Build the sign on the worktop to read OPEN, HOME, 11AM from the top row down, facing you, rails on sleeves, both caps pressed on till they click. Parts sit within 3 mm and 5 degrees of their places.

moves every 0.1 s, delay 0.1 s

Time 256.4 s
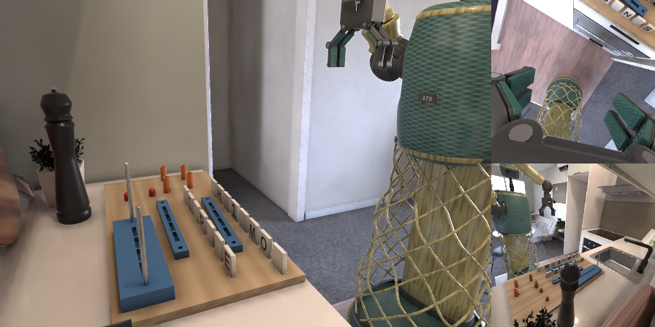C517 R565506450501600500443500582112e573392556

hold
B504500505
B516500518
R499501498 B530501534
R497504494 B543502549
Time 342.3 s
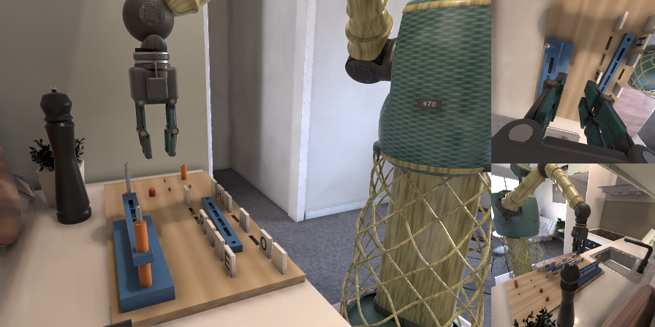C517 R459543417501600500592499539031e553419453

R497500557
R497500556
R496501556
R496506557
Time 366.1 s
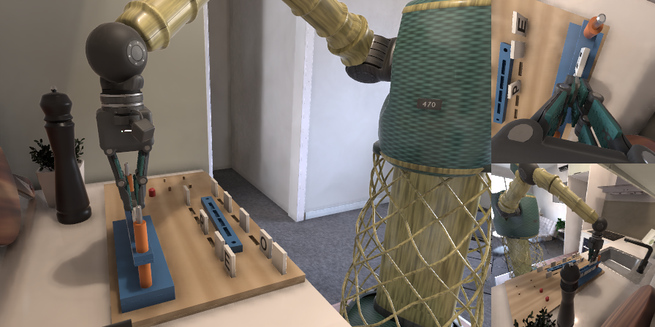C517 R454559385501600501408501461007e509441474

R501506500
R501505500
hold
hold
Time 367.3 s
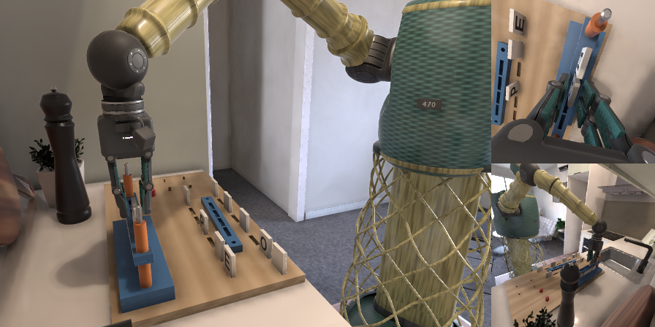C517 R454560385501600502408502461023e509442473

R502479500
R507476500
R518479500
R531487499
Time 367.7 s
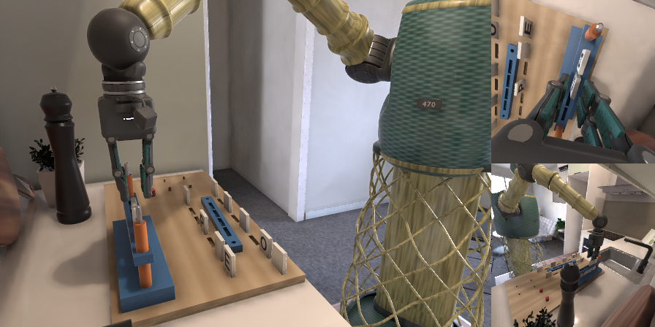C517 R457551385501600501408501461023e512436475

R543495499
R551503499
R554511500500500500500
R555520499
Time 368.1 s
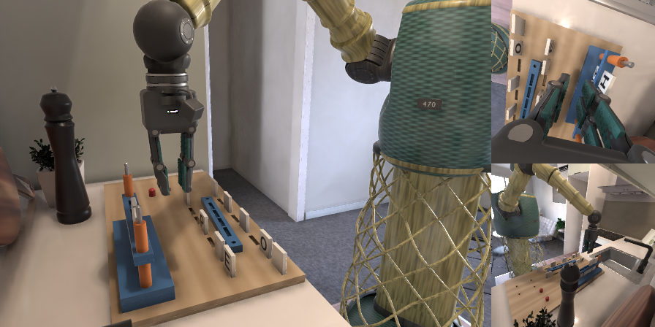C517 R478552385500600501408501461023e520426474

R555529499
R556536499500499499500
R555537499
R552535499e516503481
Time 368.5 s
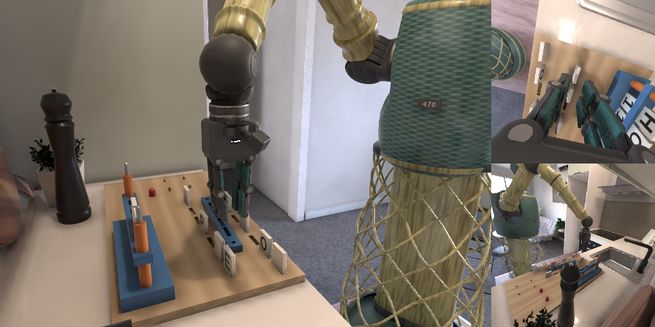C517 R501566385501600501408501460023e529424467

R546531499
R534524500
R519514500
R509506500
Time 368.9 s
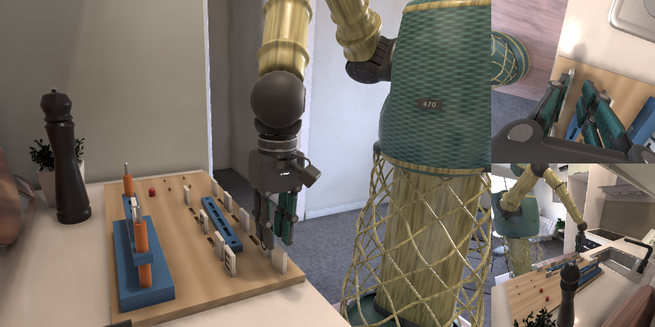C517 R516576384501600501408501460023e534426460

hold
hold
hold
R500504500
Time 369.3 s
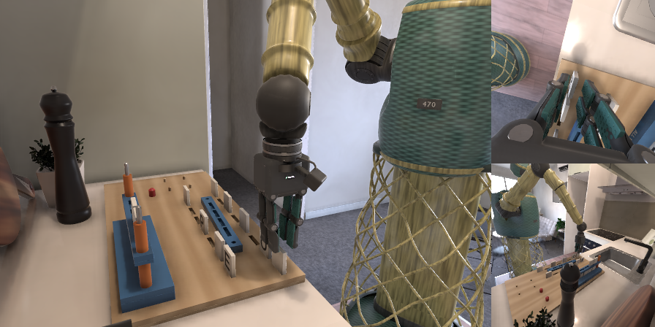C517 R517576384501600501408501460023e534426460

R500508500
R500512500499499500500
R501513500
R501511501
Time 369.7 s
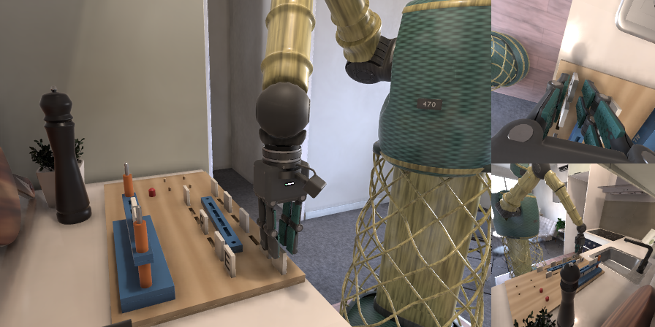C517 R517580384501600500409501459023e534428458

R500508500
R500504500
hold
R500500500500500500477
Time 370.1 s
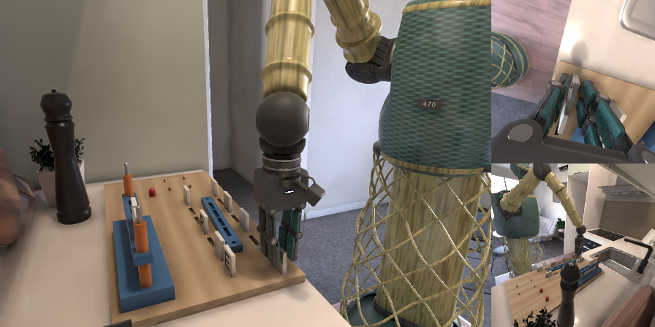C517 R517582385501600500409501459023e533430458

hold
hold
hold
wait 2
R501498500
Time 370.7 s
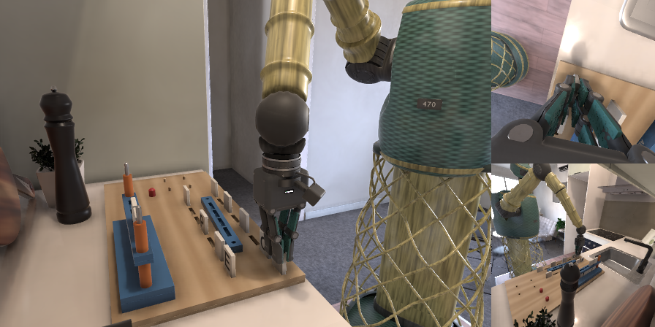C517 R517582385501600500409501459007e533430458

R500494500
R499484500
R497474501
R488467503
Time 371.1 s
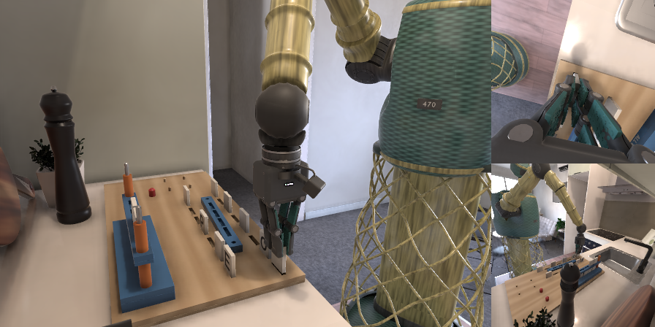C517 R516576385501600500409501459007e534426461

R477463505
R463461509501501500500
R453461512
R448461514
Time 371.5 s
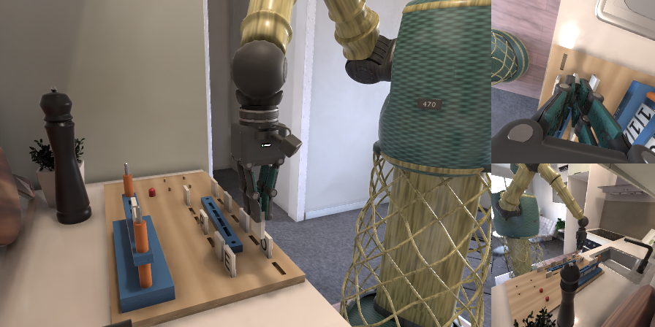C517 R502560388501600501408501460007e529420472

R446462515
R446467514
R445472512
R445483509
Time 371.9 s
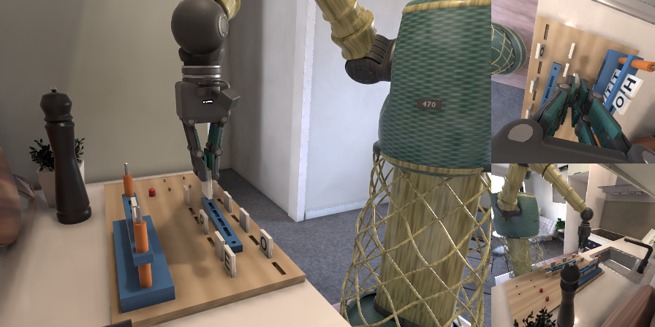C517 R478545394501600501408502460007e520419484

R444492506
R448501503
R453506501
R465514500500501501500
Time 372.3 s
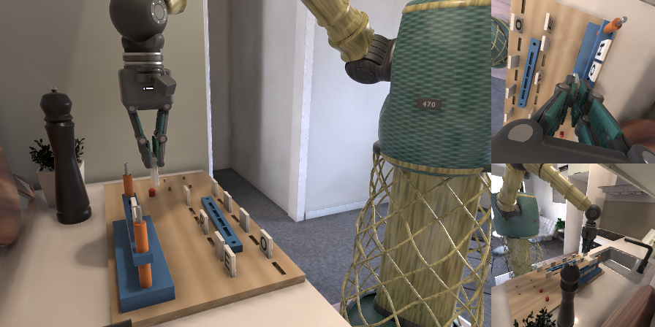C517 R455544396502600501408502460007e511428485

R478521499
R491525499
R499524499
R501517500
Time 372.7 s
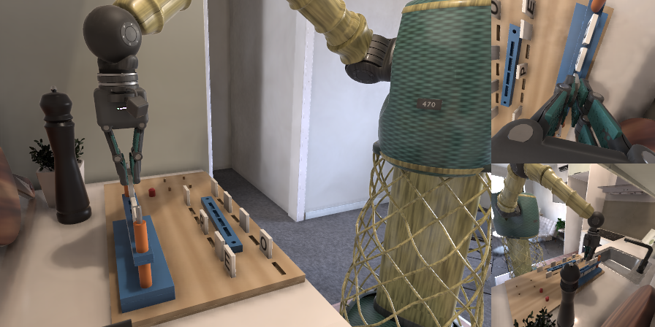C517 R449553396501600501408501461007e507435482

R501510500
hold
hold
hold
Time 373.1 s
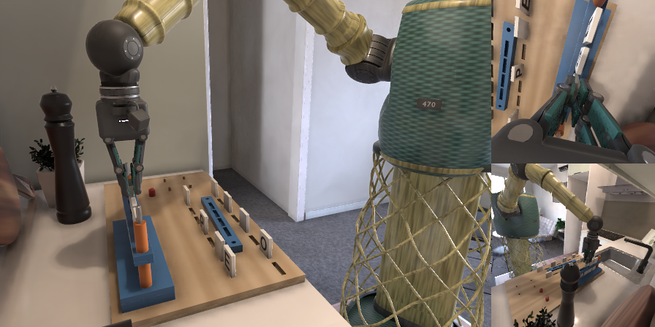C517 R449556396501600501408501461007e507437482

hold
hold
R502500500
hold
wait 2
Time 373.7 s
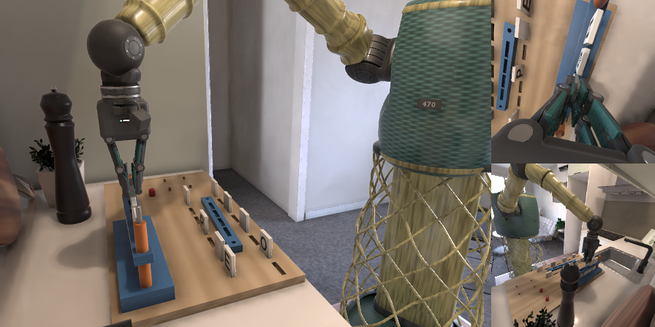C517 R450556396501600501408501461007e507436482

R500501499
R501503499499500501500
R501505499
R501505500
R501506500
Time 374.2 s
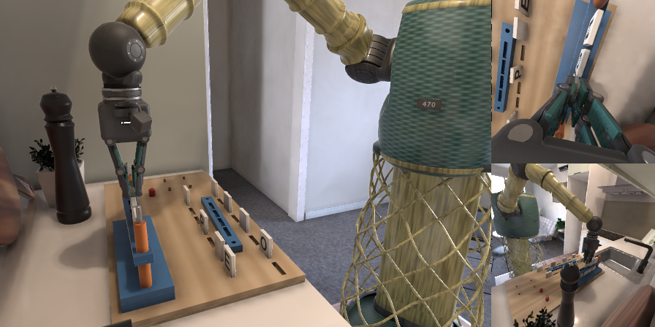C517 R450557395500600500408500461007e507437481

R501506500
R500506500
R500508500
R500509500
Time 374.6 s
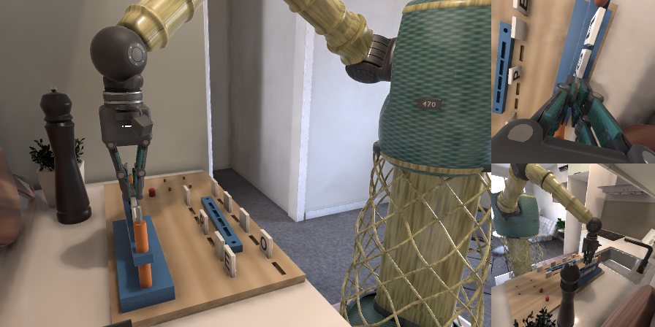C517 R450558396500600500408500461007e506437481

R500501499
R500501500
hold
hold
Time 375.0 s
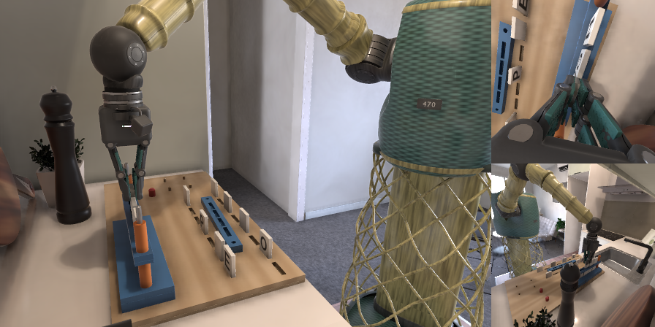C517 R450558395500600500408500461007e507437481

hold
hold
hold
R500500500
R500499501
